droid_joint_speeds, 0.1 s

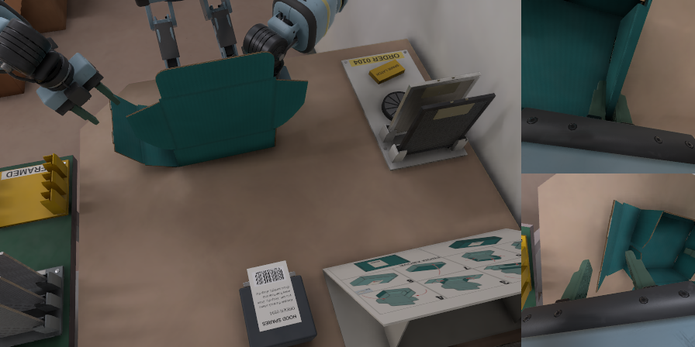R joints 110 55 -69 94 101 -92 18, 533 -285 145, -4 33 -94, -36 88 32, 52. L joints 112 19 -89 82 82 -87 59, 560 75 34, 0 0 -100, 6 100 0, 8. Torso joints 357. Base. Camera 1147 -126 799, -47 15 -87, 31 95 0

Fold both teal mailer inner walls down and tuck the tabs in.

[-0.16, 0.31, 0.05, -0.11, 0.09, 0.17, 0.24, 0.53, 0.00, 0.00, 0.00, 0.00, 0.00, 0.00, 0.00, 1.00, 0.000, 0.000, 0.000, 0.00]
